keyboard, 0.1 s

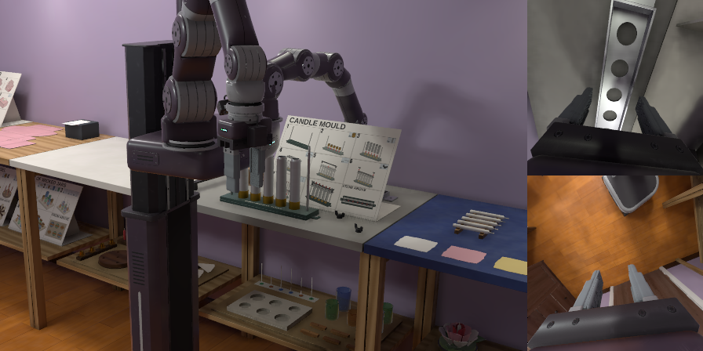R -32 334 1177, 0 100 0, 76 0 65, 47. L 319 619 2181, -1 100 -1, -57 -1 -82, 78. Base. Camera 649, 0 26 97, 100 -1 0

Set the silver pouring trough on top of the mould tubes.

L> f3
